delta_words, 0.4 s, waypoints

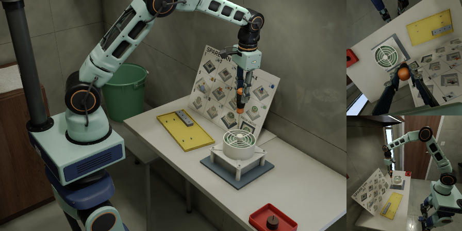R 249 700 1241, -1 100 0, -38 0 93, 28. Base. Camera 955, 0 54 84, 100 0 0

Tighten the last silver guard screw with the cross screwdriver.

R down 4 cw 55 close 27 B500500500
